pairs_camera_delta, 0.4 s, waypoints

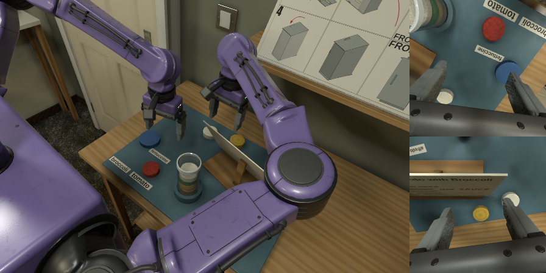R 60 -51 710, -7 69 72, -79 -48 38, 75. L -117 -21 712, -7 68 73, -92 -33 23, 93. Base. Camera 682, 7 -68 -73

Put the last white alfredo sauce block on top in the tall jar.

R: position x=-56 y=-1 z=+146 rotation rx=+0.9 ry=-2.6 rz=-2.9 | L: position x=-76 y=-3 z=+126 rotation rx=+0.8 ry=-3.8 rz=-3.7 | base forward=+0 left=+0 turn_left=+0.0
